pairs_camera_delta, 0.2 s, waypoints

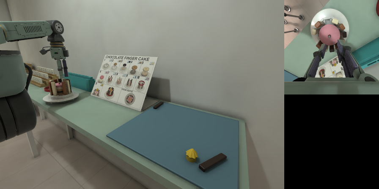R -461 -116 762, -1 94 33, -27 -32 91, 34. Base. Camera 295, 2 -95 -32

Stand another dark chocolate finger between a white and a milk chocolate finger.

position x=+93 y=+23 z=-62 rotation rx=-0.8 ry=+22.8 rz=+5.9 | base forward=+0 left=+0 turn_left=+0.0
